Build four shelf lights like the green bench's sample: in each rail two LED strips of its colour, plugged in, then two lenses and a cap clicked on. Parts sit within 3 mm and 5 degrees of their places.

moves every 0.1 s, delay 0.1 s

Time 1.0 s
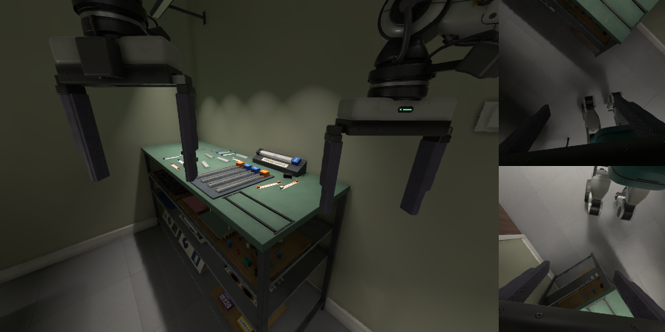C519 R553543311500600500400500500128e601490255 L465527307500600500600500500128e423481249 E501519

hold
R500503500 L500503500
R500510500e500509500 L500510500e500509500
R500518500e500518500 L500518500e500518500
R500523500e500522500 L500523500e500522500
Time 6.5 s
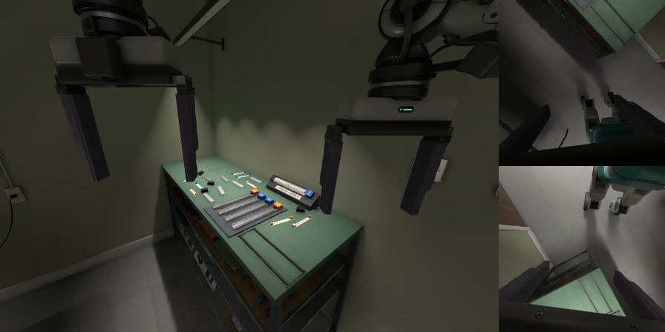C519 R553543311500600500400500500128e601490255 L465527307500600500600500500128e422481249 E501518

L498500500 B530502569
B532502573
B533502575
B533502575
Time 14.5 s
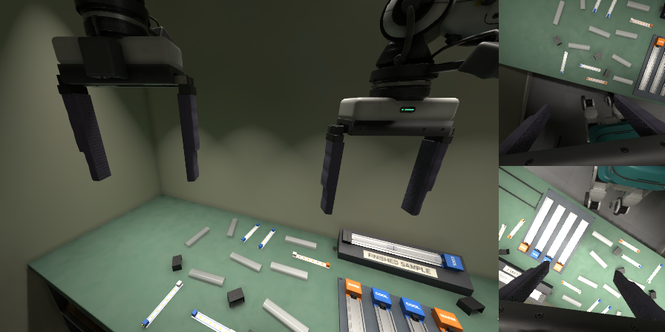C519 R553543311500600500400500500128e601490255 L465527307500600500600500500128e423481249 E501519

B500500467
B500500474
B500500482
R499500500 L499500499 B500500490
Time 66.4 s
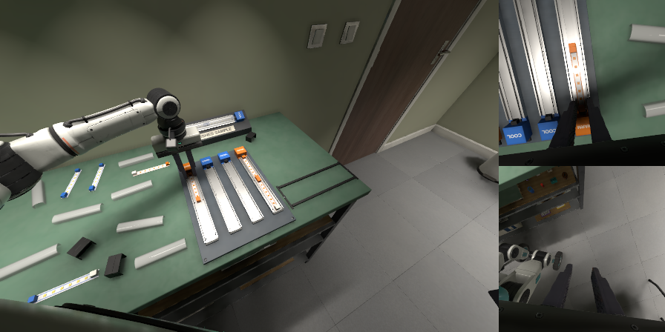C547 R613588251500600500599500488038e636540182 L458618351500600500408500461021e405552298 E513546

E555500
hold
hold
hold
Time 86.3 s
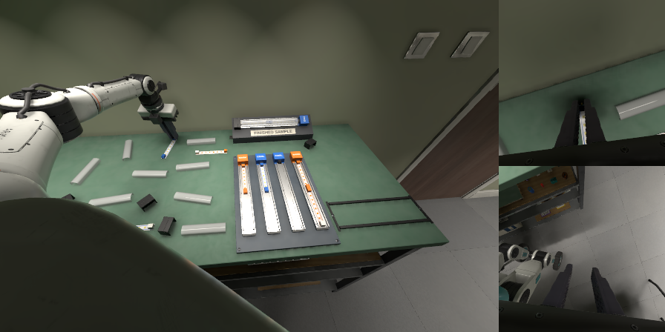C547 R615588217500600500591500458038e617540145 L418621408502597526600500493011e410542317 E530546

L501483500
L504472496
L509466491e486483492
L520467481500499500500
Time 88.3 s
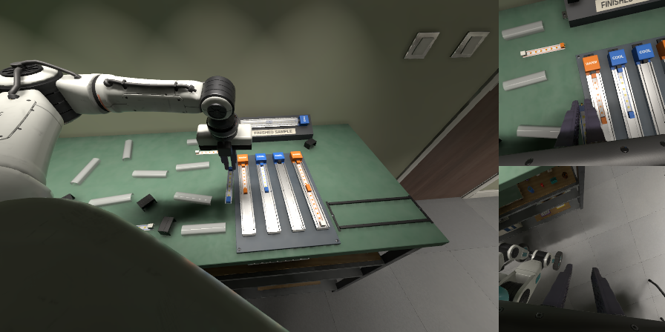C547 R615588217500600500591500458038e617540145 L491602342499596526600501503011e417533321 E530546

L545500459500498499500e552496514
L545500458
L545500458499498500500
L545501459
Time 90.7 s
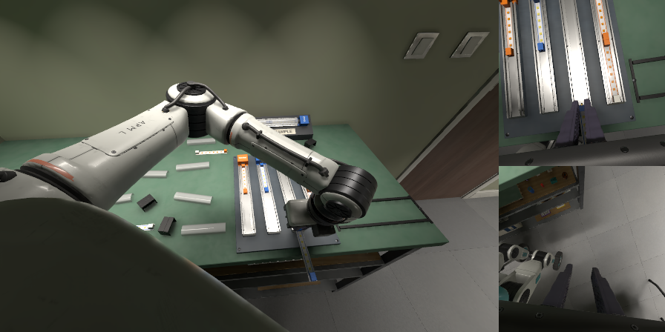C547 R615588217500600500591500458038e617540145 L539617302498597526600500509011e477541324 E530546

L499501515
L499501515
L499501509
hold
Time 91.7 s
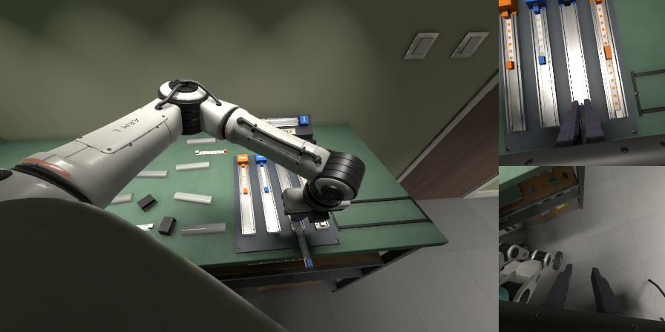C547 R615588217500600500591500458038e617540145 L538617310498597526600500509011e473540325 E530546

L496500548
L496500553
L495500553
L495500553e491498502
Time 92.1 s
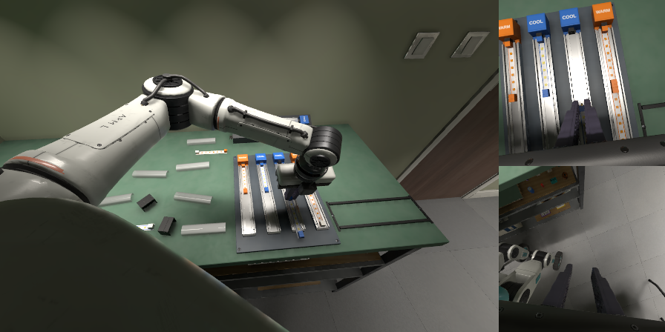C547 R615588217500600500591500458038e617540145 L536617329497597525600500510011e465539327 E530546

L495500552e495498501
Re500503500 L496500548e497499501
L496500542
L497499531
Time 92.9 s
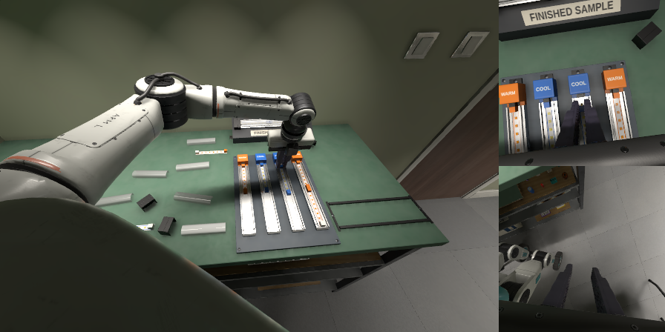C547 R615588217500600500591500458038e617540145 L533617362498597526600500510011e462539327 E530546

L500500498499500500500
L501500494495500500500
L501501490491500499500
L502501488489500499500
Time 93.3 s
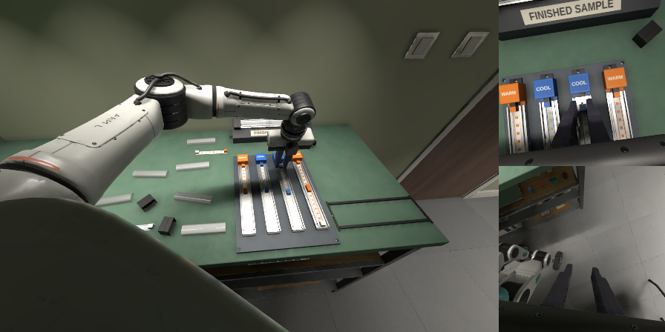C547 R615588217500600500591500458038e617540145 L533617361498597523600500510019e462540327 E530546

L501501488489500499500
L502501487489500499500
L501501488489500499500
L501500493493500499500
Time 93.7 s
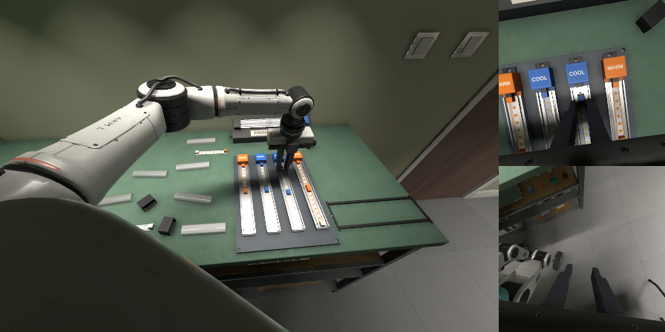C547 R615588217500600500591500458038e617540145 L533618355499600506600500510019e463541327 E530546

hold
hold
L500501500500500500481
hold
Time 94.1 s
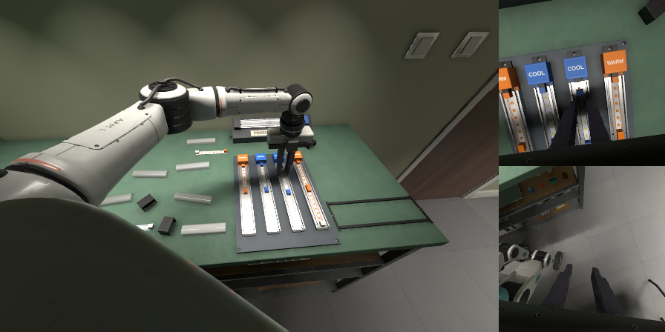C547 R615588217500600500591500458038e617540145 L534618354500600500600500510019e464542327 E530546

L500500500
hold
hold
hold
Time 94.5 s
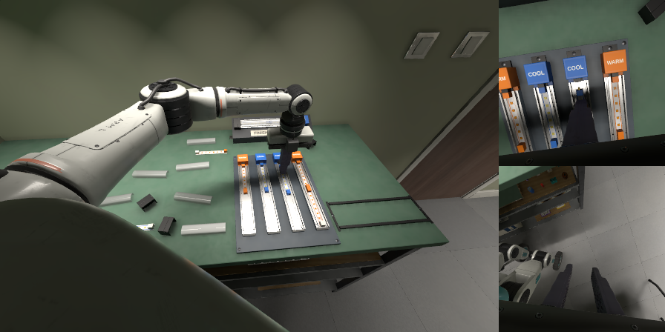C547 R615588217500600500591500458038e617540145 L534618353500600500600500509000e464542327 E530546

L499500501
L499500503
L499500505
L500500509
L499500512
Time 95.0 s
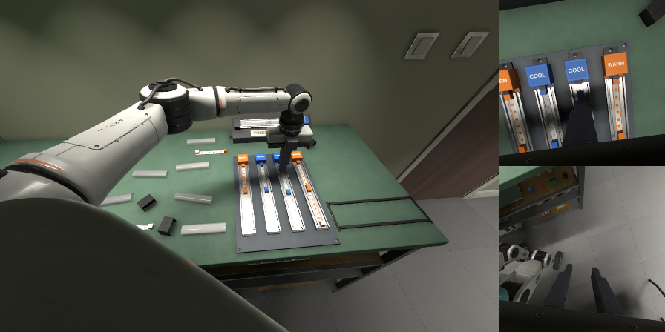C547 R615588217500600500591500458038e617540145 L533618355500600500600500510000e464542327 E530546

L499500515501500501500
L499500516502500501500
L499500515503500500500
L497500520505499500500
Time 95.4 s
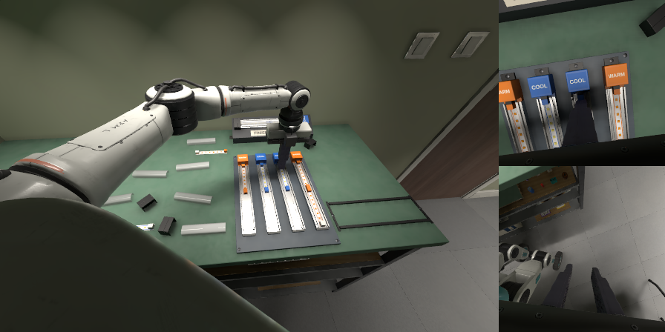C547 R615588217500600500591500458038e617540145 L533618360499600500600501509000e467542326 E530546

L497500524506499500500
L497500526
L497500526
L497500526507498499500
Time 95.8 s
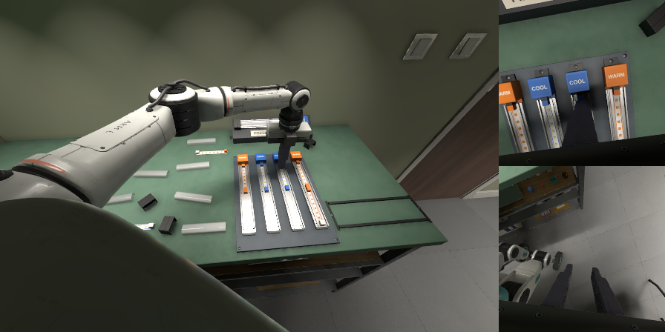C546 R615588218500600500591500458038e617540146 L533618361499600499600501508000e468543327 E530546

hold
hold
L498500513505498499500e492493502
L499499502503499499500
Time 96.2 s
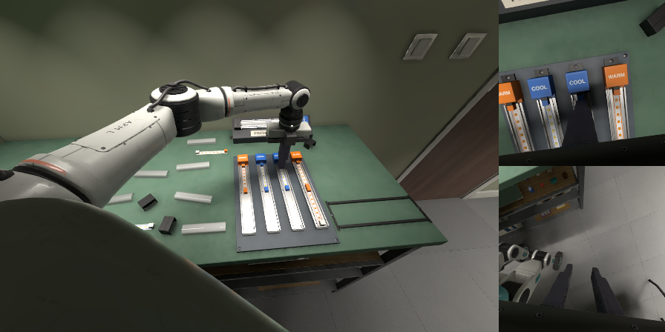C546 R615588218500600500591500458038e617540146 L533618361499600499600501509000e469543327 E530546

L498493500502501499500
L494485502502504499521
L481481510502515500500
L467484516501526500500
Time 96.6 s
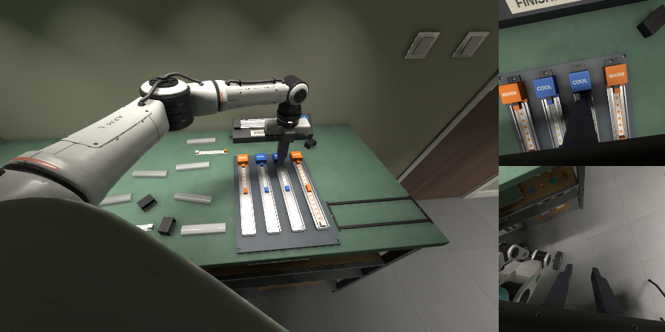C547 R615588217500600500591500458038e617540145 L531613360500600500600500504000e465540327 E530546

L458491520500532500500
L456495521500535500500
L456498521500536500500
L456500521500536500500e471496500
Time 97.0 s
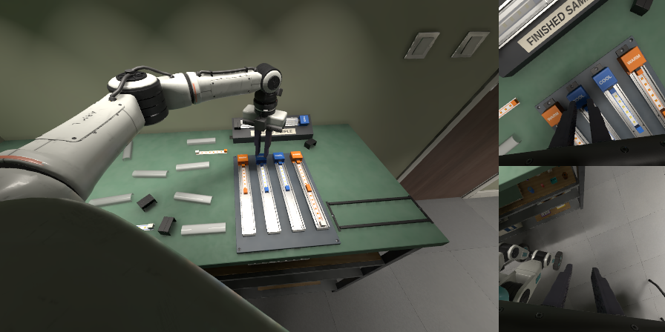C547 R615588217500600500591500458038e617540145 L513610369500600500590500456021e451538328 E530546

L455502522500536501500
L455503522500536501500
L455505521500536500500
L457506520500535500500
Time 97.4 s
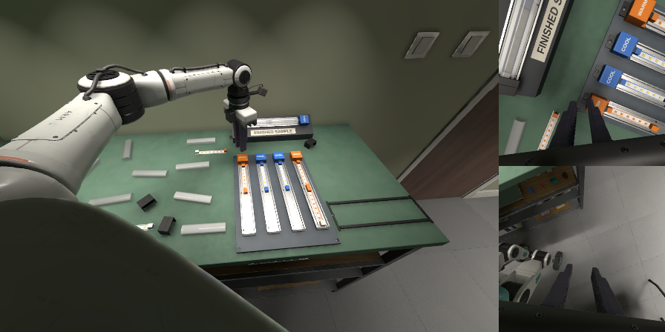C547 R615588217500600500591500458038e617540145 L493610378500600500554500416021e439537328 E530546

L463506518500531501500
L471505514500524501500
L481504509500516500500
L488503506501510500500
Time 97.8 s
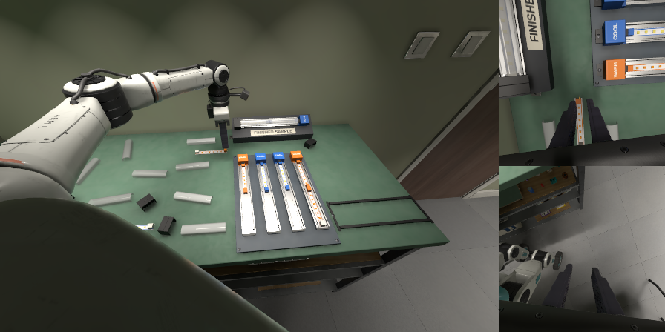C547 R615588217500600500591500458038e617540145 L478613385500600500515500401021e432539326 E530546

L495501503
L499500501
hold
hold
L500507500
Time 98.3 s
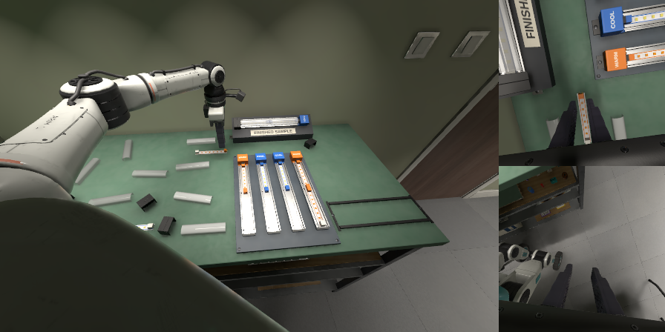C547 R615588217500600500591500458038e617540145 L476613386500600500509500400021e431539326 E530546

L500513500e504502502
L500516500
L500515500500501500500
L500512500
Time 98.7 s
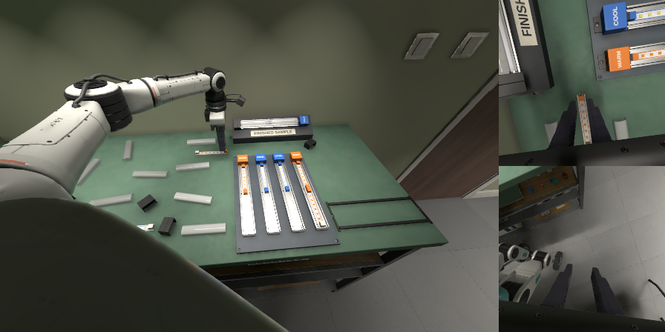C547 R615589217500600500591500458038e617540145 L476619386500600500509500400021e432541326 E530546

L500507500
L500503500
hold
L500500501500500500479
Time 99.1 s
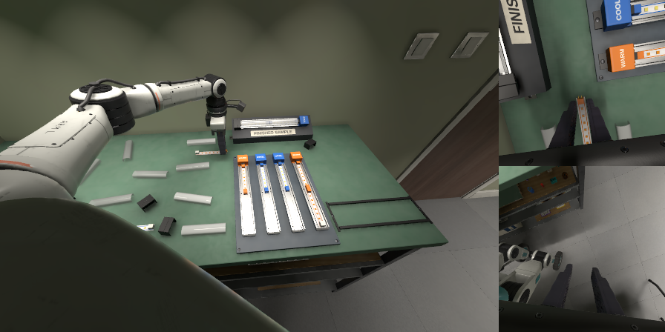C547 R615589217500600500591500458038e617540145 L476622386500600500508500400021e432543326 E530546

hold
hold
hold
hold
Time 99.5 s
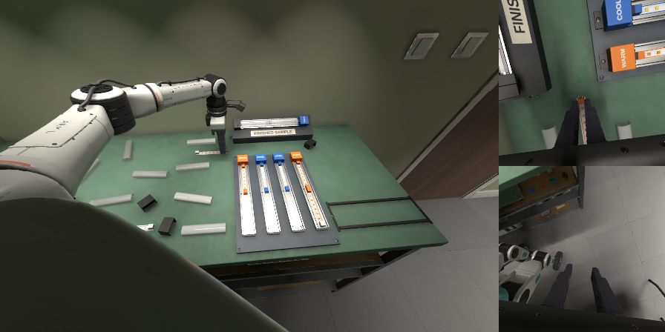C547 R615589217500600500591500458038e617540145 L476622386500600500508500400011e433543326 E530546

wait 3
L500492500
L500483499500499500500
L501473495500497500500
L503467488500495500500
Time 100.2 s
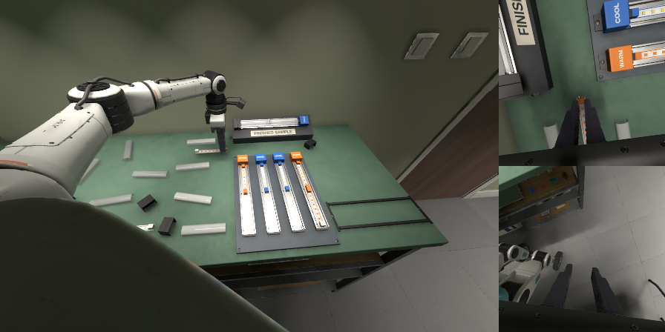C547 R615589217500600500591500458038e617540145 L476619386500600500509500400011e432542326 E530546

L508467476499489500500
L511474464499483500500e480487495
L513484454499478500500e479490492
L514492448499476500500
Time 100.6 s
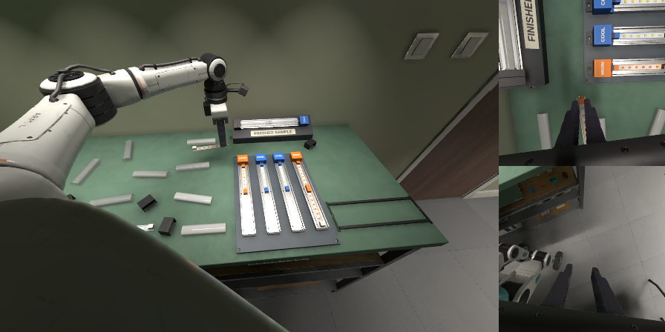C547 R615589217500600500591500458038e617540145 L479605377500600501525501403011e425536324 E530546

L515497445499475500500
L516499445498474500500
L516501445498474500500
L517501445499474500500
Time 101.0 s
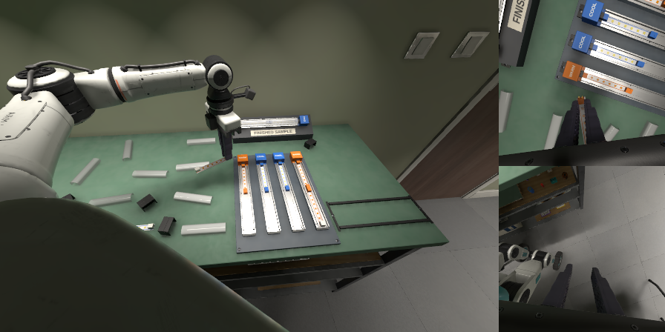C547 R615588217500600500591500458038e617540145 L486602354500600501559501419011e418534321 E530546

L517501445499474499500
L516501445499474499500e507498502
L516501445498474500500e511497505
L517501445498474500500e518499507
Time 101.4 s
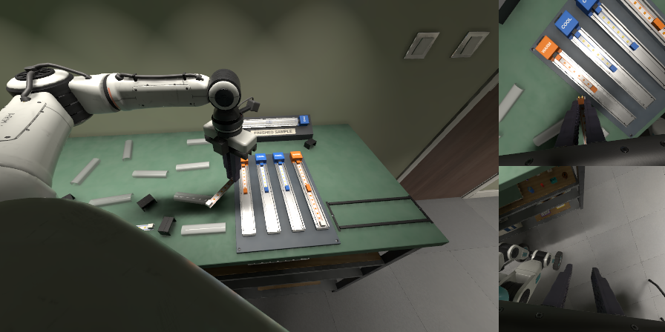C547 R615588217500600500591500458038e617540145 L493603330500600501585501448011e418534322 E530546

L517502445499474500500e522501509
L516504446499474500500e527502509
L515509448499475499500e531504509
L514515453499477499500e532507507
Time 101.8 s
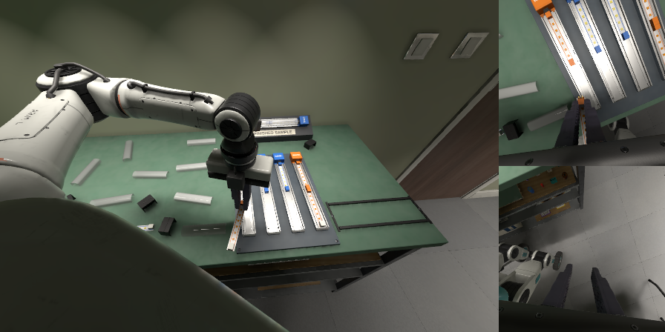C547 R615589217500600500591500458038e617540145 L500604306499600501599501485011e428535325 E530546

L510519467499484500500
L505521483499492500500
L501517493
L500511498500499499500
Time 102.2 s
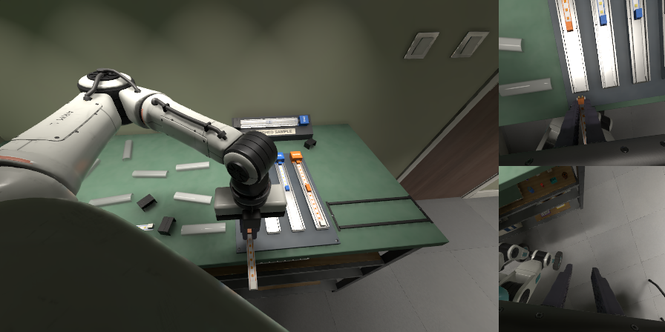C547 R615588217500600500591500458038e617540145 L504611292499600500600501508011e439538328 E530546

L500505500
hold
hold
hold
hold
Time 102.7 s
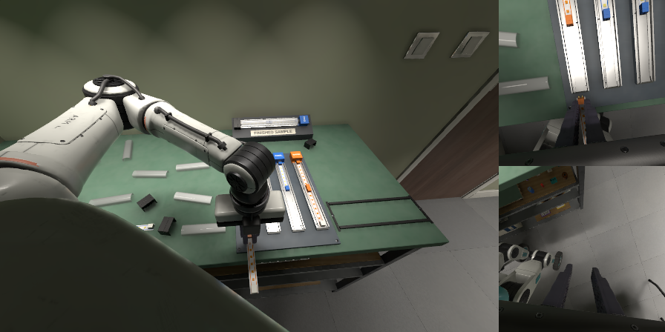C547 R615588217500600500591500458038e617540145 L505614291500600500600500509011e439540327 E530546

L500504501
L500508501
L500508502
L500505502
L500503503
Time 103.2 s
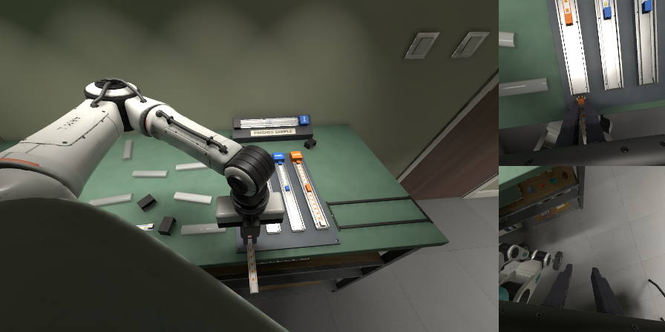C547 R615588217500600500591500458038e617540145 L505616292500600500600500509011e439541327 E530546

L500502505
L499502506
L499502507
L499502510500499500500
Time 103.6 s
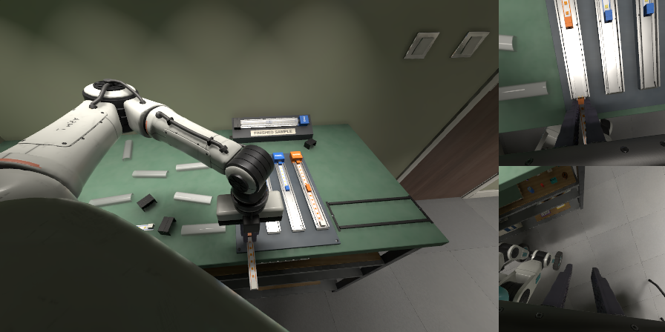C547 R615588217500600500591500458038e617540145 L504618294500600500600500509011e437542327 E530546

L499501513
L499501515
L499501514
L499500509
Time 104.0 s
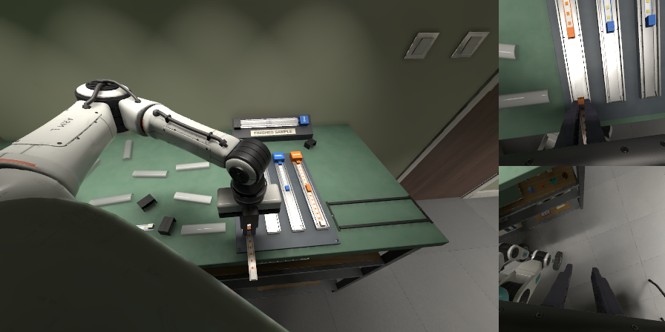C547 R615588217500600500591500458038e617540145 L504618299500600500599500510011e435542327 E530546

hold
hold
hold
L499500508
